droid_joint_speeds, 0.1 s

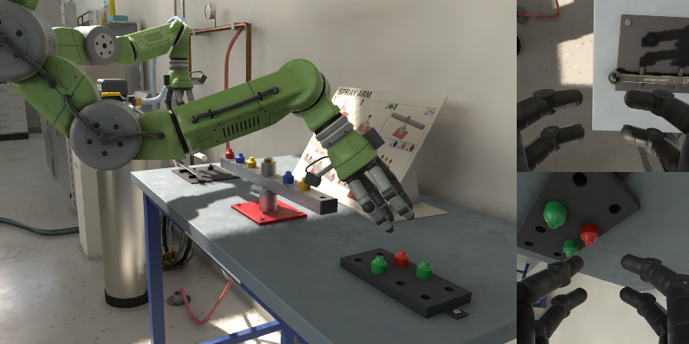R joints 15 7 23 79 135 88 94, 617 -424 96, 45 -46 -77, 71 71 0, 35, tips 19 -26 146, 18 25 147, -18 25 146, -18 -25 146. L joints 27 22 58 25 131 133 -165, 561 441 159, -1 -1 -100, 2 -100 1, 35, tips 19 25 130, 18 -25 131, -18 -25 130, -18 25 130. Torso joints 755. Base. Camera 86 -923 328, 47 85 -23, 88 -48 1

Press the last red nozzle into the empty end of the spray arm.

[0.17, 0.19, -0.24, -0.30, 0.24, -0.49, 0.13, 0.72, 0.000, 0.000, 0.000, 0.000, 0.000, 0.000, 0.000, 0.000, 0.000, 0.000, 0.000, 0.000, 0.00, 0.00, 0.00, 0.00, 0.00, 0.00, 0.00, 0.73, 0.000, 0.000, 0.000, 0.000, 0.000, 0.000, 0.000, 0.000, 0.000, 0.000, 0.000, 0.000, 0.000, 0.000, 0.000, 0.00]
